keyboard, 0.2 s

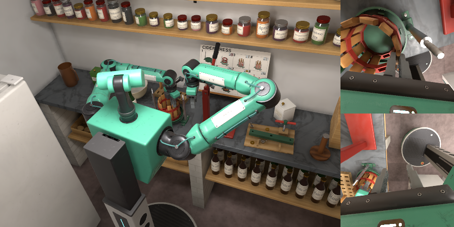R 13 981 1142, 0 100 -1, -21 -1 -98, 42. L -109 1188 1383, 1 100 1, 58 0 -81, 8. Base. Camera 1341, -7 67 74, 99 11 0

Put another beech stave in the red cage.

L> z11
